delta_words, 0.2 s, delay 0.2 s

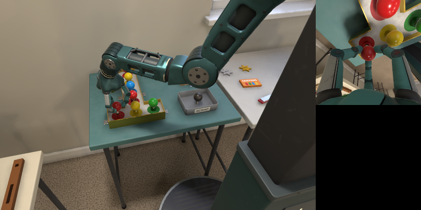R -168 550 587, 6 100 -6, 74 -9 -67, 33, tips 0 -25 152, 21 12 152, -21 12 152. Base. Camera 637, 0 68 73, 100 1 0

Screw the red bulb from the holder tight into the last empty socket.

R left 1 down 5 away 1 tipaway 0 close 15t500520491i474486485m527484484 B500500500
